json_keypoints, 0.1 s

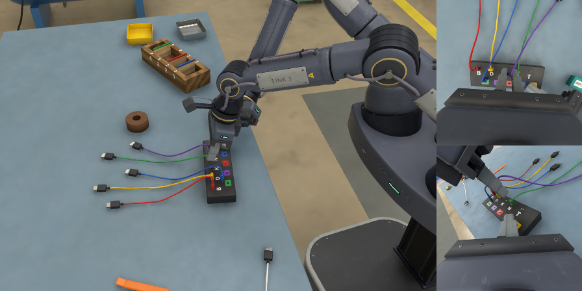R 530 -193 893, 63 65 -42, 57 -76 -33, 0. L 584 -142 921, 25 -7 -97, -25 -97 0, 10. Camera 810 616 1686, -23 -70 -68, -95 32 -1
{"right": {"points": [454.1, -271.8, 942.8, 524.3, -185.7, 896.3, 535.6, -200.8, 889.7]}, "left": {"points": [553.5, -134.2, 1036.7, 580.1, -156.6, 920.9, 587.4, -127.6, 920.8]}}

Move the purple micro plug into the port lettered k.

{"right": {"points": [455.3, -270.7, 931.7, 524.0, -186.1, 880.6, 535.0, -201.4, 873.8]}, "left": {"points": [557.2, -124.1, 1025.2, 584.9, -141.5, 909.3, 589.8, -122.1, 909.3]}}
